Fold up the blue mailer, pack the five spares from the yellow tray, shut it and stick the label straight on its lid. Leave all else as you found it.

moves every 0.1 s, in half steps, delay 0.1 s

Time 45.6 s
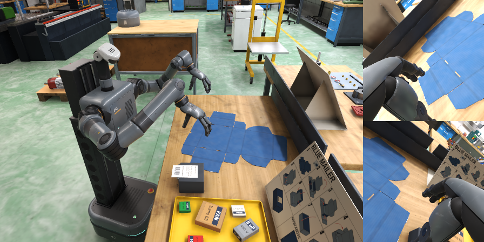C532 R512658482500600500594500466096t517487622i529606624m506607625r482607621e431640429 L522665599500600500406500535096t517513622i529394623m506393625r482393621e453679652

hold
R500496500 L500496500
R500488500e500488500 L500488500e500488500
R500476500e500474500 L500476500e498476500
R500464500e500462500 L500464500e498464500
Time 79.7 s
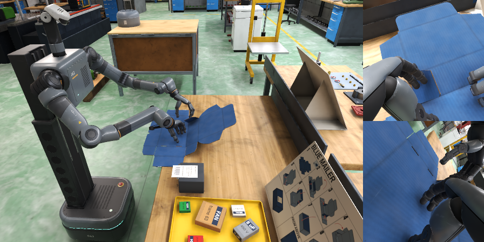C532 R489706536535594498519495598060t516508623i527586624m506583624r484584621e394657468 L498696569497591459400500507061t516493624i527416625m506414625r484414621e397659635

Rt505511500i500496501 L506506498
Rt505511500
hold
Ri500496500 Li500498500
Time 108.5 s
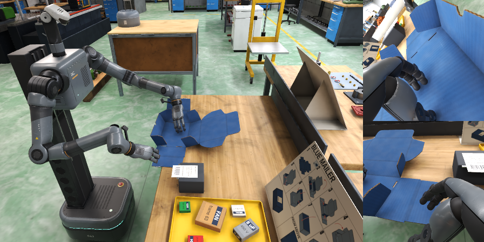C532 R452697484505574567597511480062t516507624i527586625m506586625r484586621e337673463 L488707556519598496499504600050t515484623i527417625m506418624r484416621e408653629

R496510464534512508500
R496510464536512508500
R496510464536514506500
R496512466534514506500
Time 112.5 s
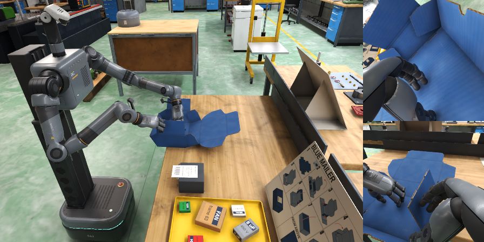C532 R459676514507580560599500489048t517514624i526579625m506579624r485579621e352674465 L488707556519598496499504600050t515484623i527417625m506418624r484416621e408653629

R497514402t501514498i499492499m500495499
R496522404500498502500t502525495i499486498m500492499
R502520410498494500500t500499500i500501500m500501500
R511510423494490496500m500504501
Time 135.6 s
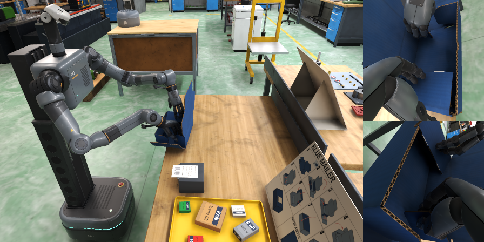C532 R487701523545585474549500587000t515540622i524554624m506552624r487551620e379668469 L481689574498597524460477589089t517506624i528401625m506399624r483401621e404655633

L505522510500538500500
L503520510502538496500m500503500
L503522510503538492500
L505522508503538490500m500503501
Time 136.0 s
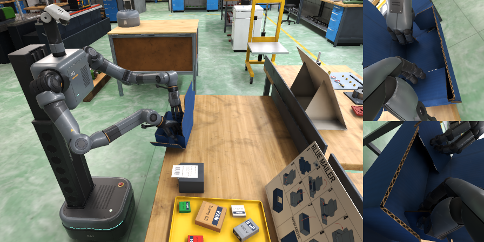C532 R487701523545585475549500587000t515540622i524554624m506552624r487551620e379668469 L481692576508597523486478597089t517506624i528401625m506399624r483401621e404654635

L505522508503538490500m500503501
L503524510501536490500m500503501
L495534518491526487500i500501500
L487542521483516485500
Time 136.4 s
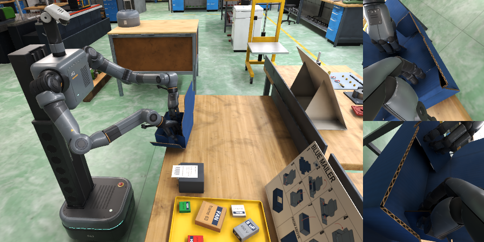C532 R487701523545585475549500587000t515540622i524554624m506552624r487551620e379668469 L482696577522596519509479597088t517506624i528400625m506401625r483401621e401654638

L483542521481508487500i500502500
L489532517485504489500i500503500
L497520510
L504510504498500500500
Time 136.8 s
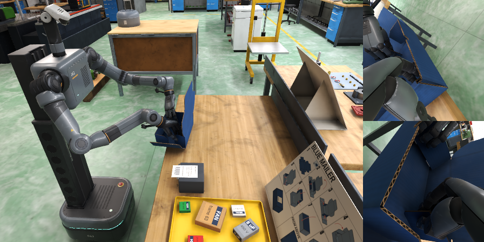C532 R487701523545585474549500587000t515540622i524554624m506552624r487551620e380668469 L478702581532595505513490599088t517506624i528401624m506402625r483401621e392658643

Lm500499500
L504506502500500500500
hold
Li500503501
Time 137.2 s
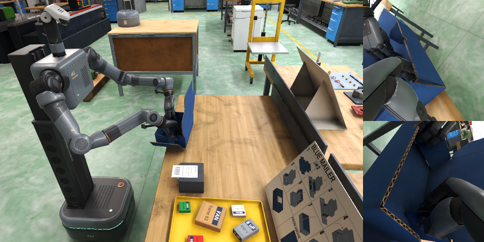C532 R487701523545585475549500587000t515540622i524554624m506552624r487551620e379668469 L478702581532595504513491599088t517506624i528401624m506401625r483401621e392659643

L506504500
Lt500498500i500504501m500502500r500503500
Lt500495500i500502501m500504500r500505500
L506504498500502502500
Lt500496500i500501500m500499500r500505500
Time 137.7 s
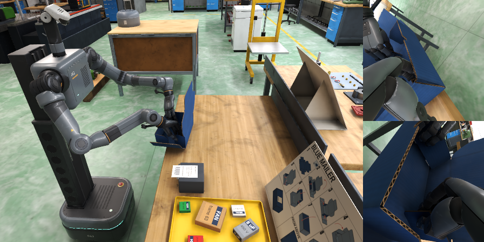C532 R487701523545585474549500587000t515540622i524554624m506552624r487551620e379668469 L478702581532595504514491599082t517501624i528401625m506403625r483405621e392659643

L506504498500502500500t500496500i500500499m500499500r500505500
L506504498502502500500t500496500i500499500r500505500
L506504498502502500500t500496500i500500501r500505500
L508504497500502500500t500497500i500501501r500501500
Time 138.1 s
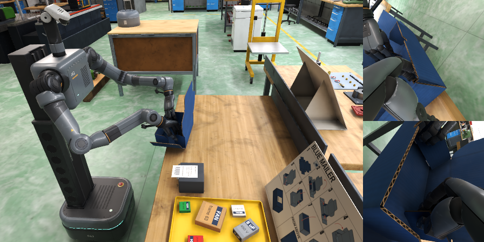C532 R487701523545585474549500587000t515540622i524554624m506552624r487551620e379668469 L478702580532595504515491598079t517497624i529399625m506402625r484410621e393658643

L508504497500502500500t500497500
L506504498500502502500t500497500i500501500r500499500
L506504498500502502500t500497500i500499500
Lt500497500i500500501
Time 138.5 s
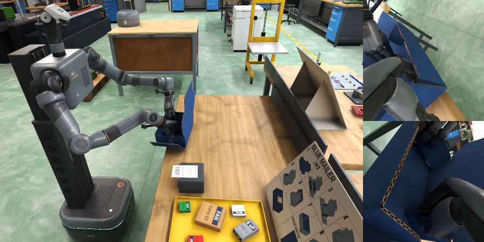C532 R487701523545585474549500587000t515540622i524554624m506552624r487551620e380668469 L478702580532595503517491598076t517494624i529399625m506402625r484410621e393658642

Lt500497500i500501500
Lt499497500i500501500
hold
L506506500t500497500
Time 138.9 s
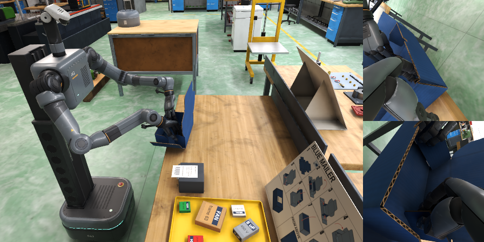C532 R487701523545585474549500587000t515540622i524554624m506552624r487551620e380668469 L478702580532595503517491598072t517489624i529398624m506402625r484410621e394658642

hold
Lt500498500
Lt500498500
hold
L506506500t500498500
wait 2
Lt500499500
Lt500501500i500503501r500497500
Lt500497499i500505501m500502500
hold
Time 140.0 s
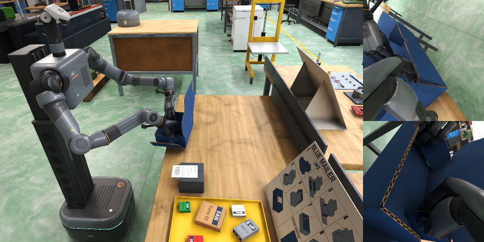C532 R487701523545585474549500587000t515540622i524554624m506552624r487551620e379668469 L479702580532595503517491598068t517486624i529399625m506403625r483407621e394658642

Lt500496500i500504501r500500501
Lt500497500i500505501m500502500r500501500
Lm500502500r500501500
Lt500498500m500502500r500500499
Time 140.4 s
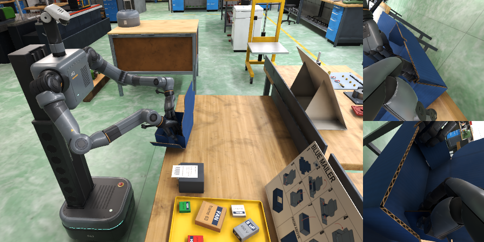C532 R487701523545585474549500587000t515540622i524554624m506552624r487551620e379668469 L479702580532595503517491598062t517482623i528402625m506405625r483408621e394658642

Lt500498500i500505500m500502500r500501500
hold
Lm500502500
Lt500498500i500504501m500502500r500501500
L504506500m500502500
